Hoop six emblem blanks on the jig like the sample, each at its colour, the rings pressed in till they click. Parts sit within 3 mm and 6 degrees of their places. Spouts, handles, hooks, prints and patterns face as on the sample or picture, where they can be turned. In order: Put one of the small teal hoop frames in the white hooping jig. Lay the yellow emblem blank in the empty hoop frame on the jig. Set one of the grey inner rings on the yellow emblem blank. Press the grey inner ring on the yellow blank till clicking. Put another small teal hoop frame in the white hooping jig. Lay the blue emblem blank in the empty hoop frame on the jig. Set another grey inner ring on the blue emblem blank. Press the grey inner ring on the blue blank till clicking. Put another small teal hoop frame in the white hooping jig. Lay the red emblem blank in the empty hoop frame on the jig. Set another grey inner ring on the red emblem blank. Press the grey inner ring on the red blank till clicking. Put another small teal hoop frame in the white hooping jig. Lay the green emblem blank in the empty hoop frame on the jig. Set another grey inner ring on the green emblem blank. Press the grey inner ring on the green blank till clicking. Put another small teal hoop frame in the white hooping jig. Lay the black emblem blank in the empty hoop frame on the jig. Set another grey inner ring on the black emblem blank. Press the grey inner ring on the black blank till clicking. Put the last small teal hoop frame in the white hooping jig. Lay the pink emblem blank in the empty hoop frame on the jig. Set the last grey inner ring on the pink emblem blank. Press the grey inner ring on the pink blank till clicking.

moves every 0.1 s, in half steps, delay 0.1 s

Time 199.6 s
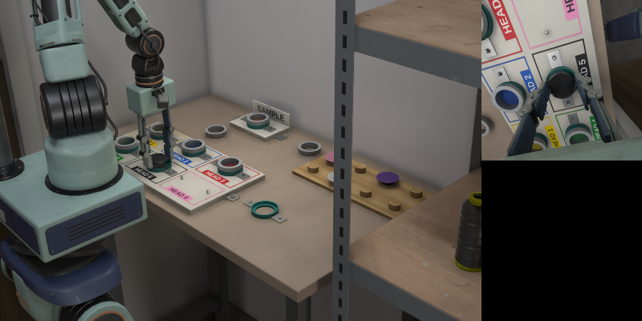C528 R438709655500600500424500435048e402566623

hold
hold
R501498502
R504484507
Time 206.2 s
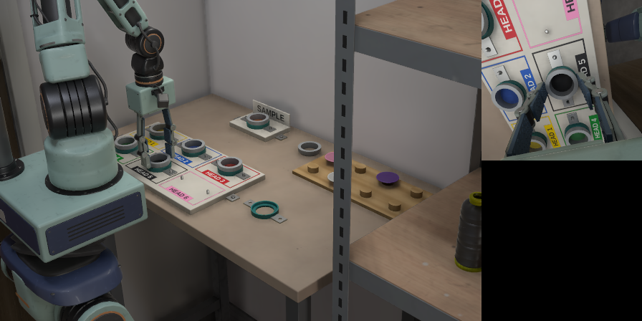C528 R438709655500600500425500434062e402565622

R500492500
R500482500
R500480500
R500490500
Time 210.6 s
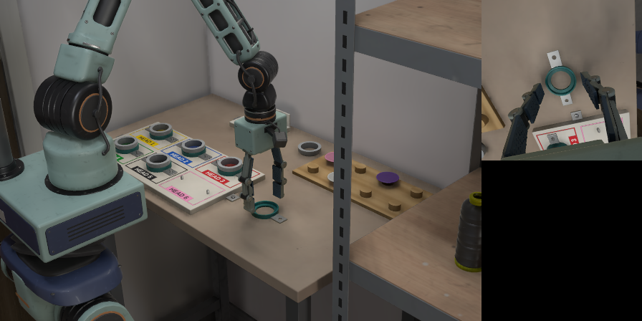C528 R499710605500600500425500434071e448569616

R501520504500502500500
R501522502
R500516500
R500508500
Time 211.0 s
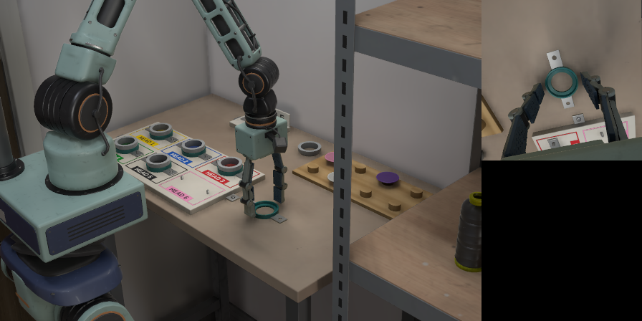C528 R499714606500600500424500434071e450571617

R500504500
hold
hold
R500500500500500500483
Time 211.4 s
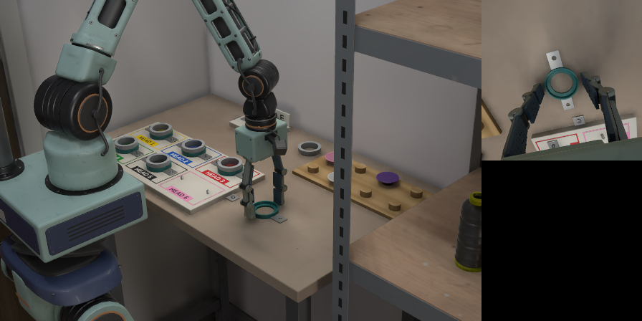C528 R499715606500600500425500434071e451572617

hold
hold
hold
hold
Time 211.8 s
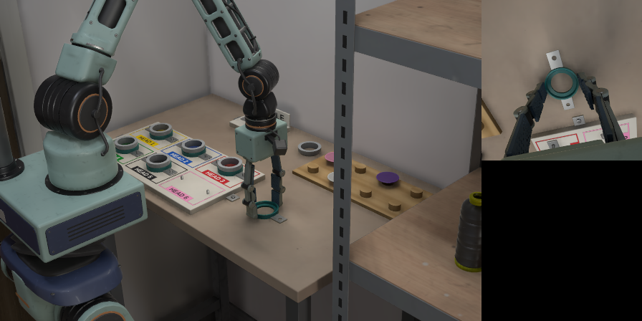C528 R499715606500600500425500434059e451572617

hold
R500496500
R501474502
R495452503
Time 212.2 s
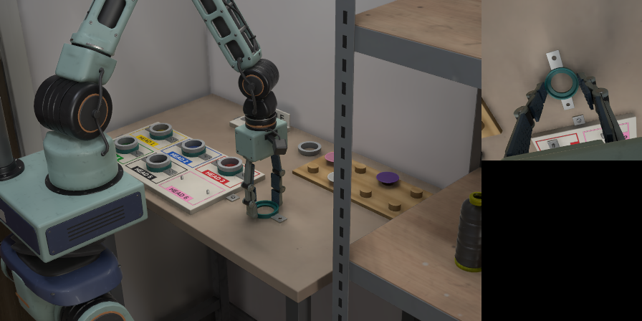C528 R499714606500600500425500434059e451571617

R472444518
R449450532
R427466546
R415484554
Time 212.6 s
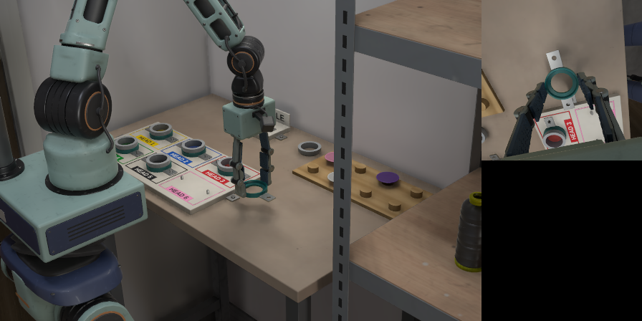C528 R491702610501600500425501434059e439564614

R411496555
R411500555
R413506556
R418512551
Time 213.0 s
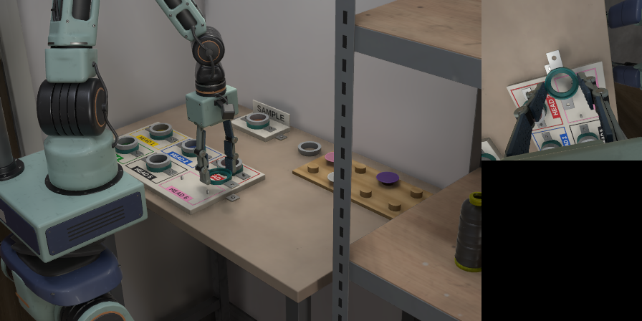C528 R472702622501600500425500434059e424560611

R438524539
R459530523
R482522511
R497506503
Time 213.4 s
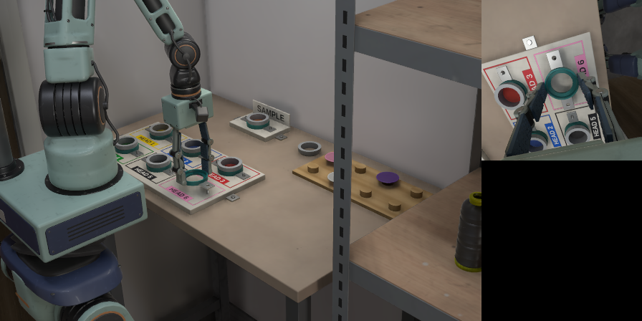C528 R460707629500600499425500434059e418561614

hold
hold
R501506502
R501512502
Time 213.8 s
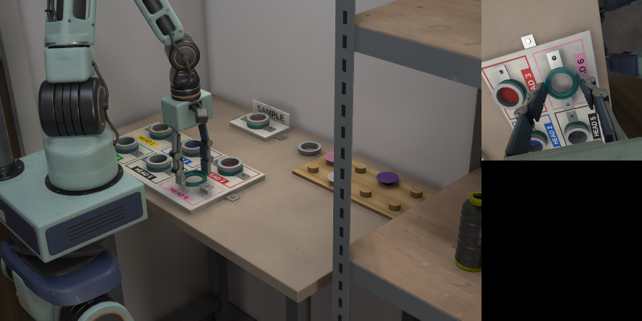C528 R460707630500600500425500434059e419561615

R501516502
R501516502
R500512500
R500506500500500500512
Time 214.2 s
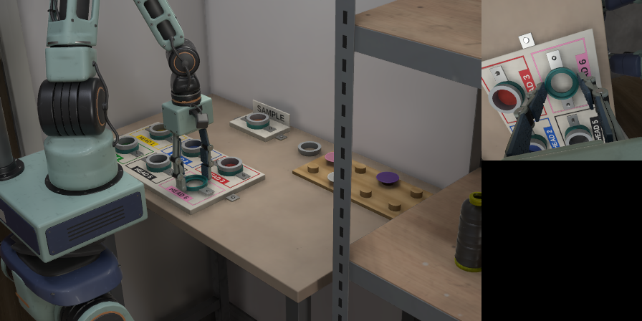C528 R460710630500600500425500434059e421563618

hold
hold
hold
R502498499
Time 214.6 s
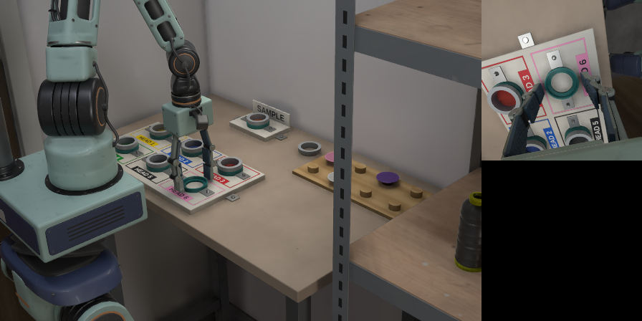C528 R460711630500600500425500434071e421563618

R507480502
R518460506500500500490
R547460514
R578470523
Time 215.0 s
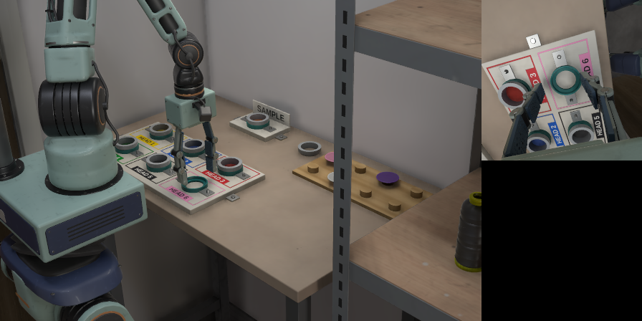C528 R463705631500600500425500434064e419561615

R596486528e532526541
R601494529e542534551
R601500531e550538549
R601500531e552538542
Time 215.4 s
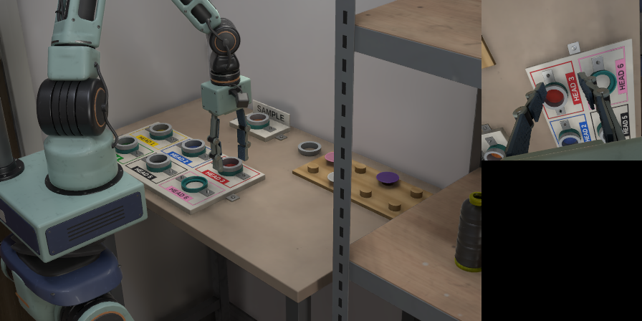C528 R484702637500600499424499434061e426566623

R601500529e553540538
R601500529e556542533
R599502532e557546528
R599502532e560548523
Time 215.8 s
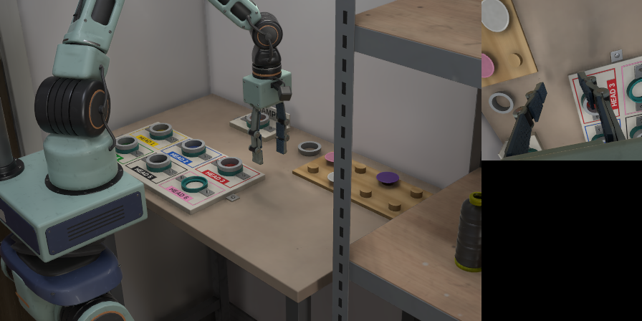C528 R506702644499600499425499434061e438575632

R601500531e561552519
R601500529e562554515
R601504531e565560512
R596508528e566562507
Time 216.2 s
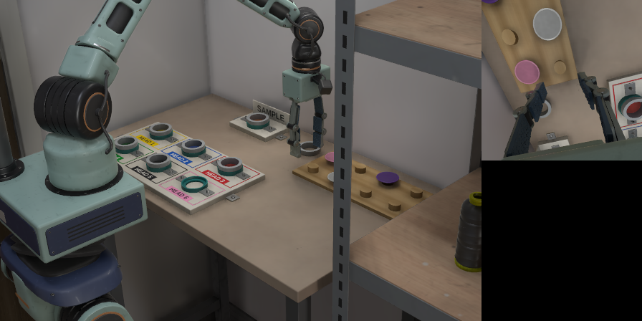C528 R528702650499600499424499434061e451587636

R572518522e552552503
R547524514e538540502
R521516509e517520502
Re502504501
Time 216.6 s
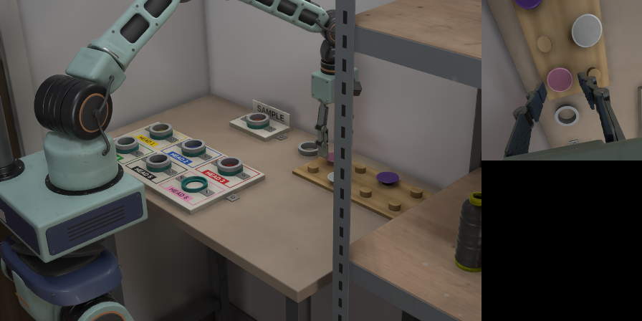C528 R542706654499600499424499434061e464599638

R500498500
hold
R502502499
R501508498
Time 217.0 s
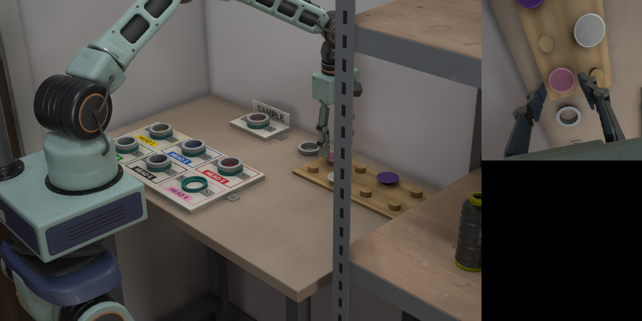C528 R542706654500600500424500434061e464600638

R501516496
R501518496
R499514498
R500508500
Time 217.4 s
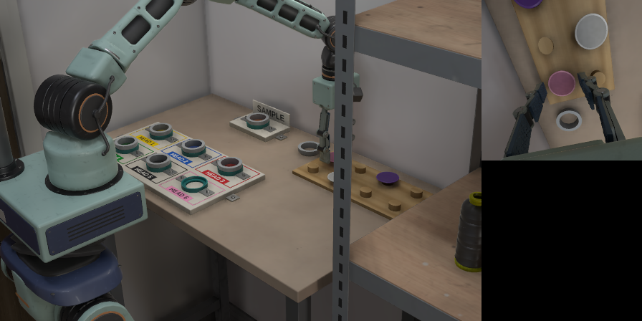C528 R543709654500600500425500434061e465601638

R500504500
R500502500
R500500500500498500487
hold
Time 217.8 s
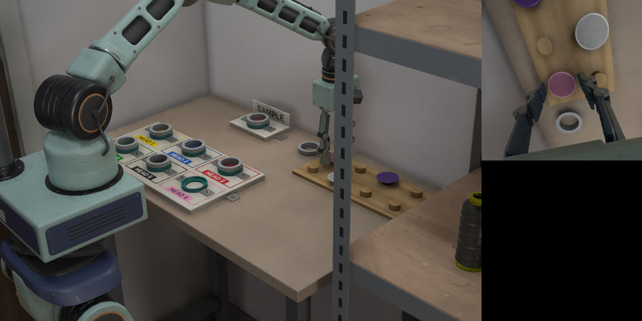C528 R542710654500600500425500434061e465602638

R500500500
hold
R498496501
R493480498
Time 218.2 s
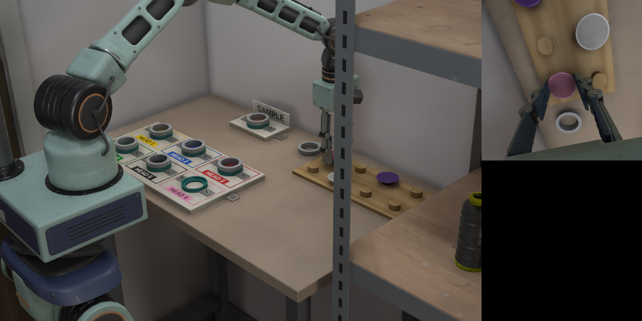C528 R542710654500600500425500434048e465602638

R482462494
R451460486
R422470477500502500500
R404486472
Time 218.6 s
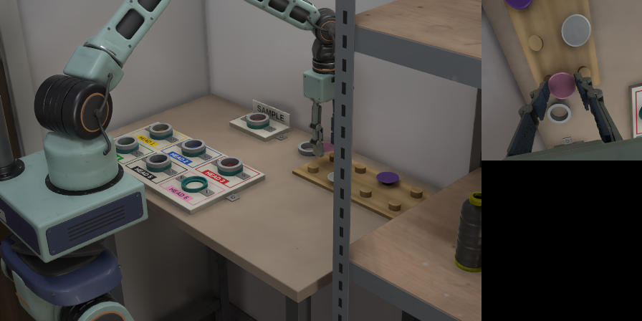C528 R535703652501600500425500434048e460594637

R399494469
R397498469e432446487
R399500471e436452484
R399500471e440454477
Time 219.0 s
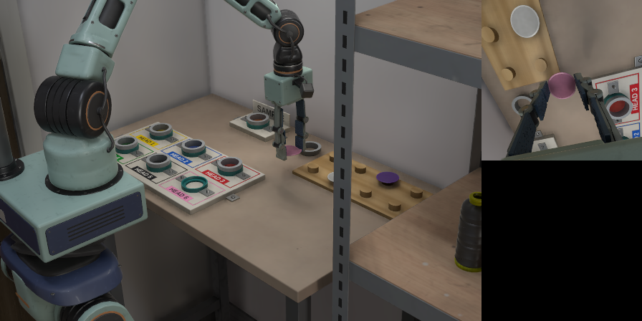C528 R513702645501600500425501434048e445580634

R399500469e441456472
R399500469
R399500471
R399500471
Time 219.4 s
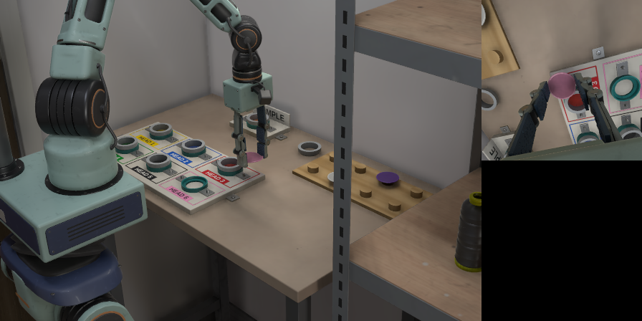C528 R491702639501600500425501434048e432570627

R399500471
R402504472
R406510473501502502500
R428520480
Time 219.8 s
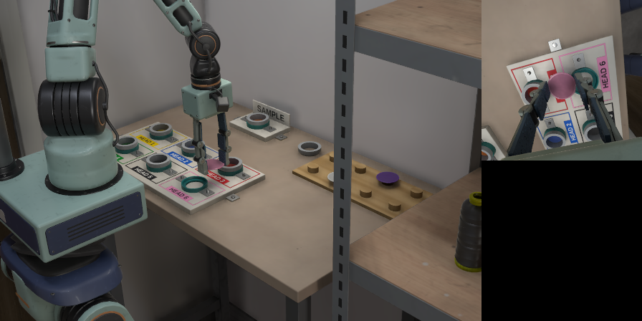C528 R469703632501600500424501434048e421562617

R457526486
R480520495
hold
hold
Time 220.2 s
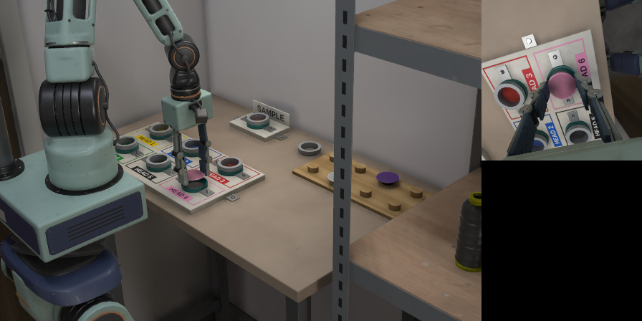C528 R460707630500600500424501435048e419561615

R500500500
hold
R500504500
R501510498
R502510499
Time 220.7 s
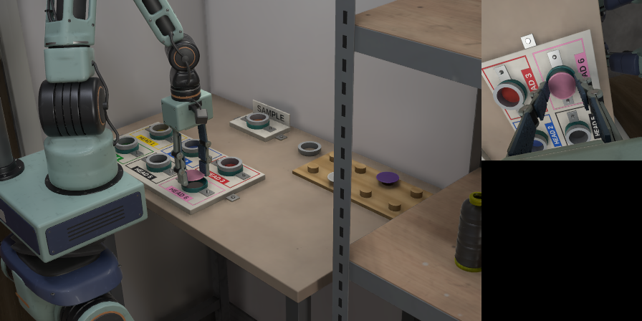C528 R460707630500600500424500435048e419561615

R500506500
R500504500
R500502500500500500507
hold
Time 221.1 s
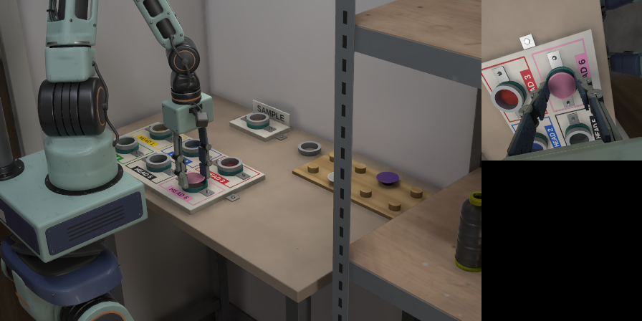C528 R460709630500600500424500435048e420562617

hold
hold
R502496501
R510480508
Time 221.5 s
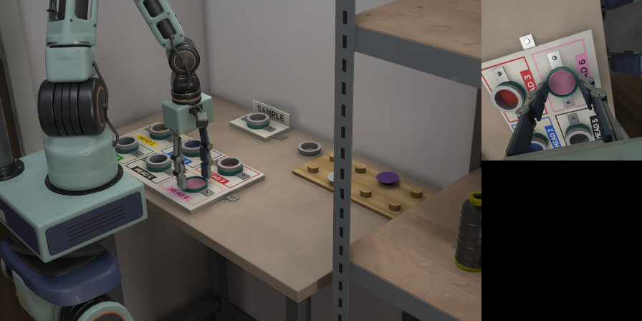C528 R460709630500600500424500435055e420562617

R525466516500500500513
R552468534
R582480551
R594492558
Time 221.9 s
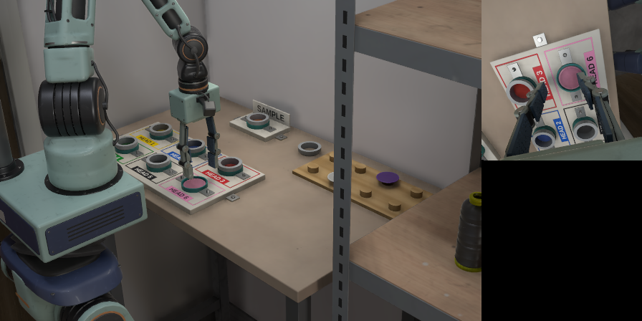C528 R466703634500600501424501435063e419561616

R595498562e533544564
R593500562499498498500
R592502560
R594500560
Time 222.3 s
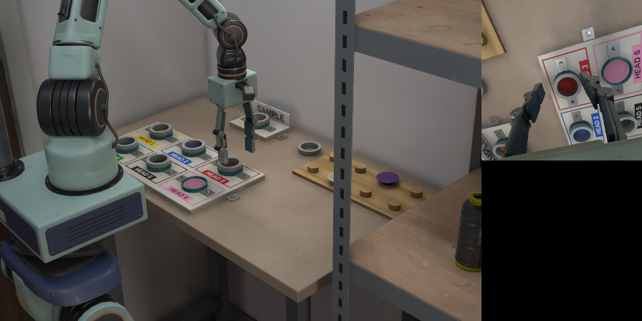C528 R487702647500600499424499435068e427571629

R596500559502500499500
R595500562
R595502562
R592508560
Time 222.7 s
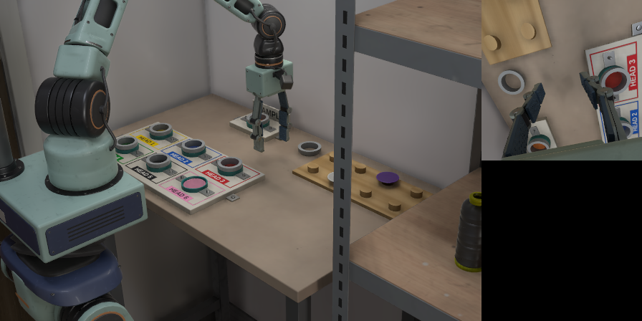C528 R508702660499600499424499434068e439583639

R588514558
R567528542
R540536527
R518526514
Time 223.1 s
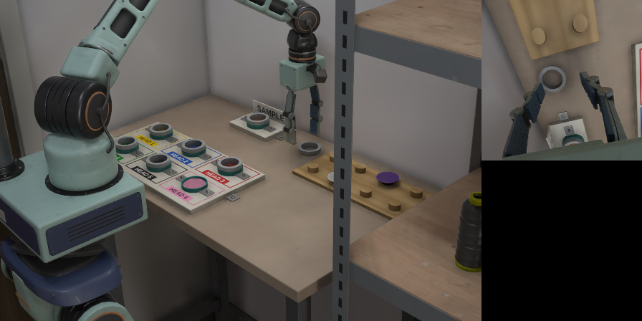C528 R526705671499600499425499434068e452597644

hold
hold
R500500500502498499500
R500500500
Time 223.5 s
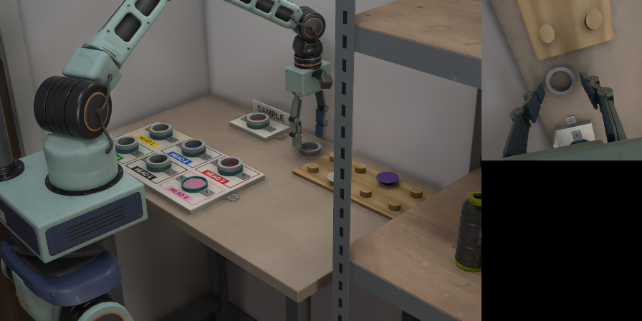C528 R528709673500600500424500434068e454600645

hold
hold
hold
R502510501
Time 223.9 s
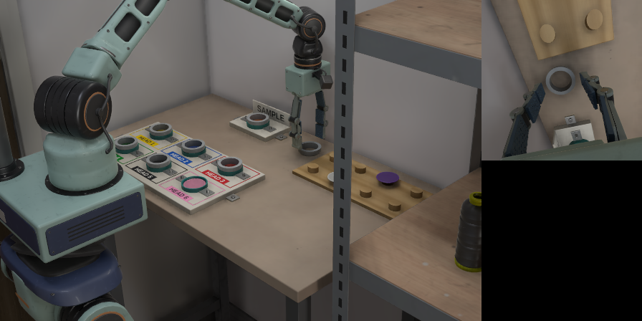C528 R528709673500600500425500434068e454600644

R502520501
R502524501
R502518499
R502510499
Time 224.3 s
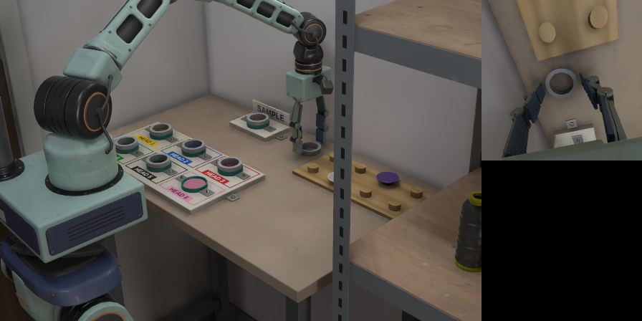C528 R529713673500600500425500434068e455602645

R500504500
hold
R500500500500500500483
hold
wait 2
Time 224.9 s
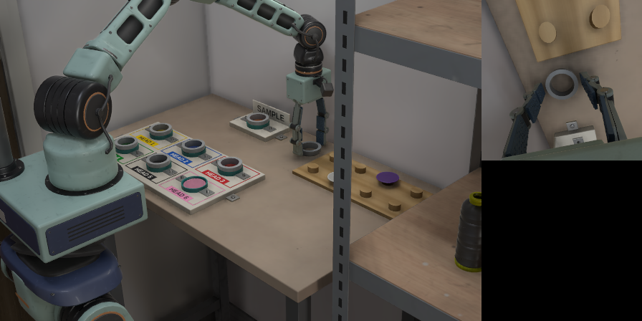C528 R529713673500600500425500434068e456603645

hold
hold
hold
hold
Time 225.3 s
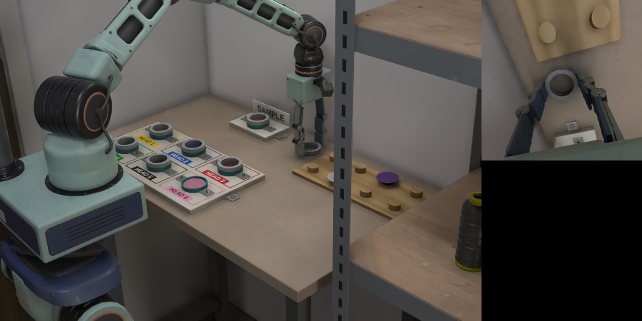C528 R529713673500600500425500434055e456603645

R500496500
R498474499e488490501
R493450496
R471442483
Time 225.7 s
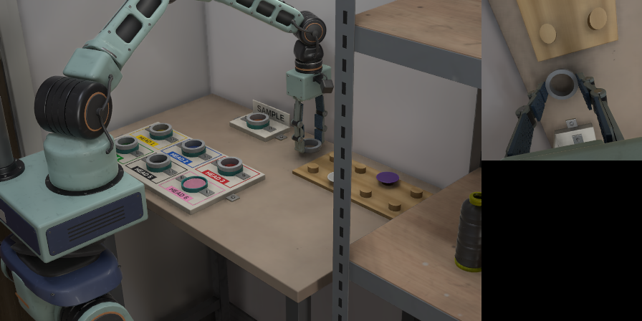C528 R528710673500600500425500434055e455602645

R448450466
R428466453
R418484447
R413496444
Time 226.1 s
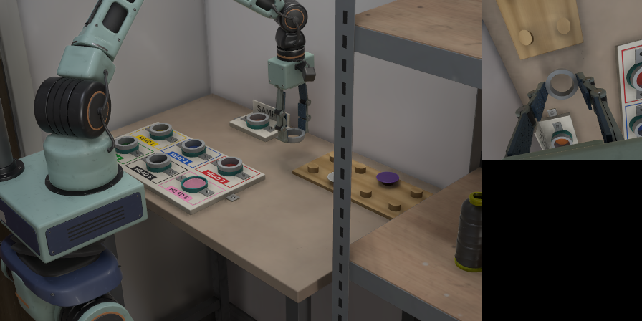C528 R516701665501600501425501434055e445588641

R410500443
R410500443
R413498444
R412500442e449458464
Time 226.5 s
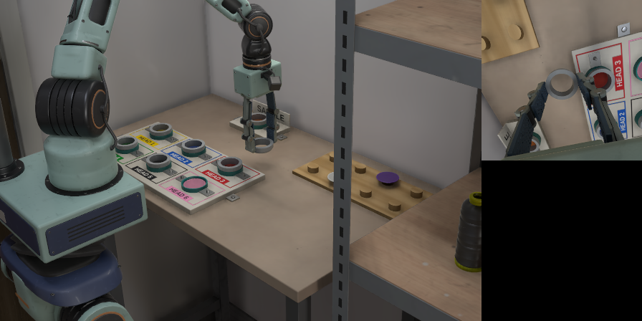C528 R497700653501600501425501434055e433576633

R410500441e450460459
R411500445e456460452
R411500445
R412504442
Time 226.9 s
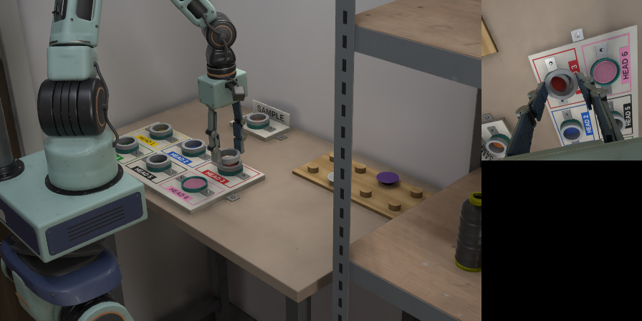C528 R477700641500600501425501434055e423566623

R418512447
R437522459
R460528475
R483522490
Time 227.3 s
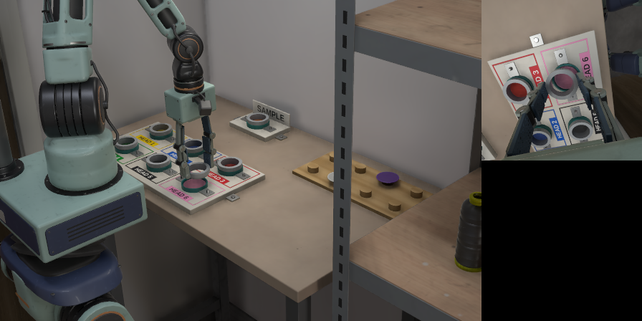C528 R461704630500600501425501434055e417560613

hold
hold
hold
R500504500
R500510500
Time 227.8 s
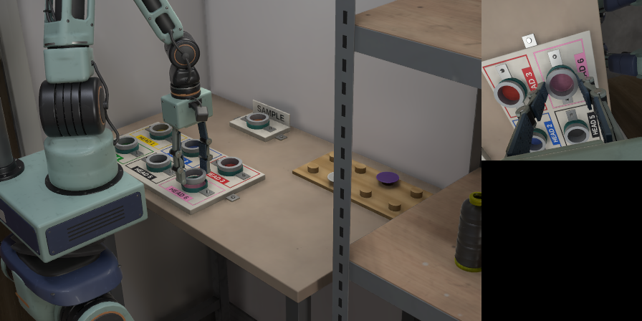C528 R460706630500600500425500434055e418560614

R502512499
R501510502
R501506502
R500504500500500500510
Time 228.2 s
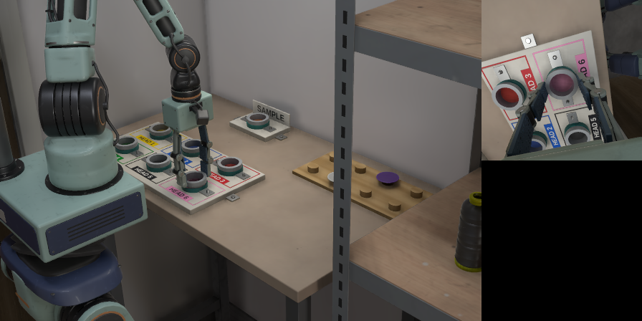C528 R460708630500600500425500434055e419562616

R500502500500500500509
hold
R500500500
R500498500
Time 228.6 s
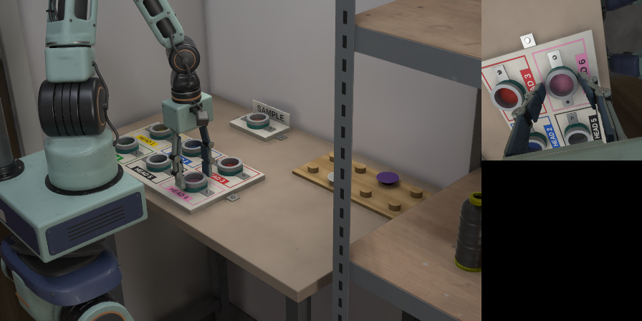C528 R460709630500600500425500434064e420562617

R500488500
R500480500
R500484500
hold
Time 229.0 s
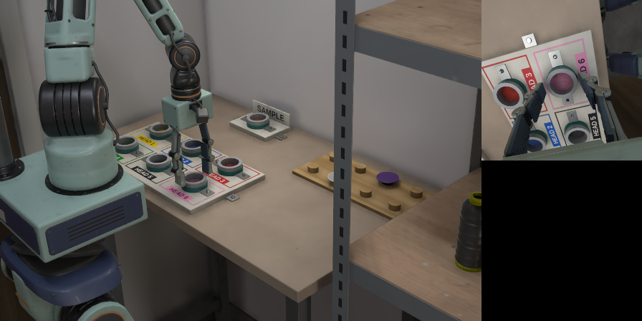C528 R460706630500600500425500434064e418561614

hold
R500500500500500500472
hold
hold
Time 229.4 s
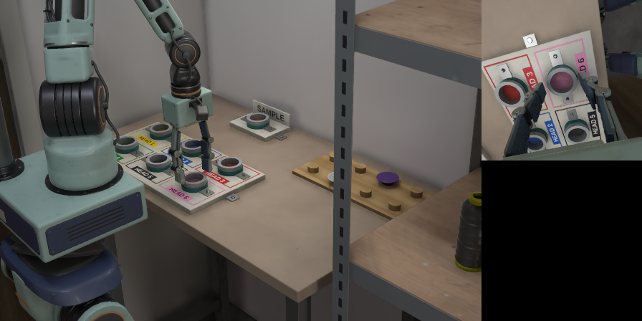C528 R460705630500600500425500434064e418560614

hold
hold
hold
hold
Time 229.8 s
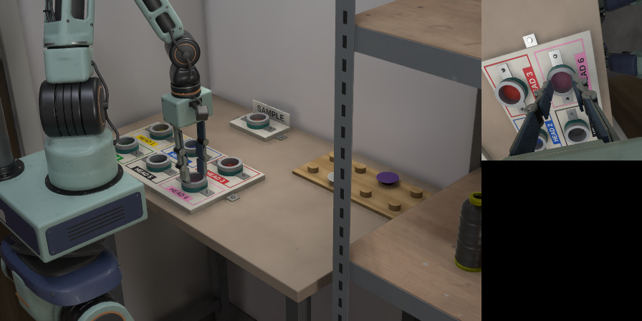C528 R460705630500600500425500434036e418560614

R500506500
R500512500
R500516500
R500524500
R500532500
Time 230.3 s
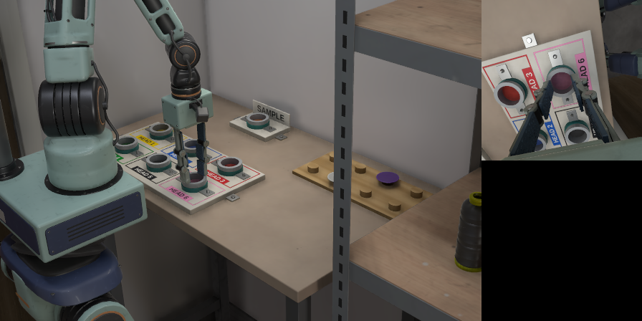C528 R460706630500600500425500434036e419561615

R500536500
R500538500498500499500
hold
R503502503500500500500
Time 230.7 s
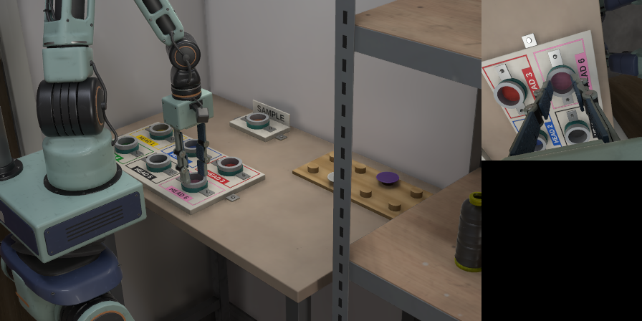C528 R460707630500600500425500434037e419561616

hold
hold
hold
R499502498500500500500
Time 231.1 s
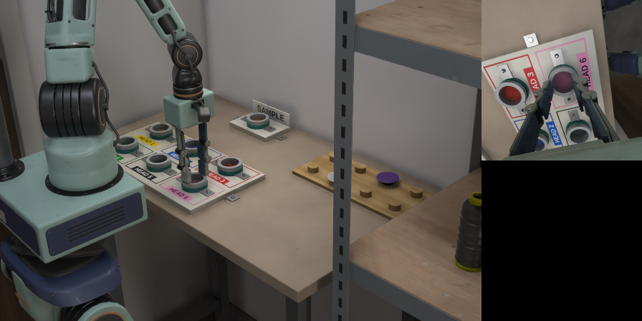C528 R461706630499600500425500434036e419561615

R500500500
hold
R498498501
R498496499
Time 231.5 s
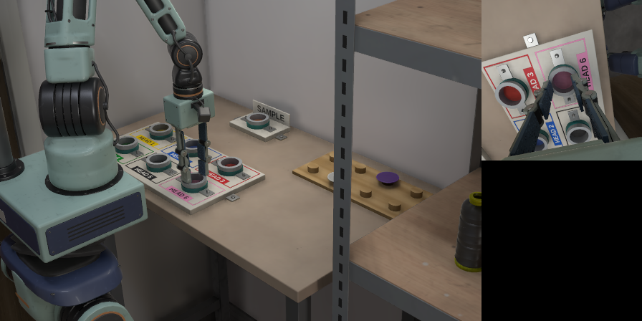C528 R461706630499600500425499434036e419561615

R497488497499500498500
R498474499
R504460507500500500540
R519446524500500500540
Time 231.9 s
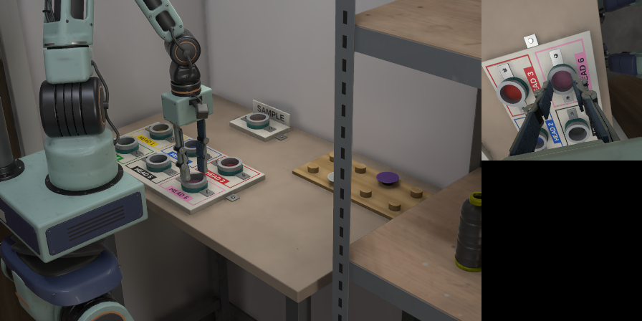C528 R460704630500600500425500434036e417560612

R533440539500500500540
R542438549500500500540
R544438550500500500540
R544442550500500500540
